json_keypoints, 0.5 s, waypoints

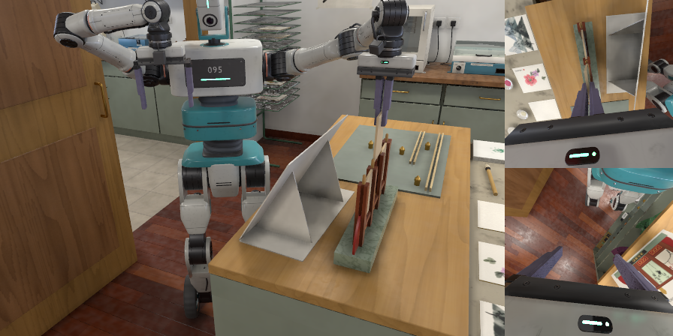R 346 -135 327, 0 0 -100, 0 100 0, 128. L 555 440 319, 0 0 -100, -48 -88 -1, 5. Base. Camera 1552 88 663, -91 2 -42, 3 100 -3
{"right": {"points": [346.4, -135.2, 447.5, 346.5, -209.0, 327.3, 346.5, -61.0, 327.6]}, "left": {"points": [554.3, 439.8, 438.8, 548.8, 429.5, 318.8, 560.5, 451.2, 318.9]}, "base": [0.0, 0.0, 0.000]}

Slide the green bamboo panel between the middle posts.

{"right": {"points": [346.3, -135.7, 447.3, 346.4, -209.4, 327.2, 346.4, -61.4, 327.5]}, "left": {"points": [554.4, 439.3, 370.4, 550.1, 430.7, 250.3, 559.6, 448.3, 250.4]}}
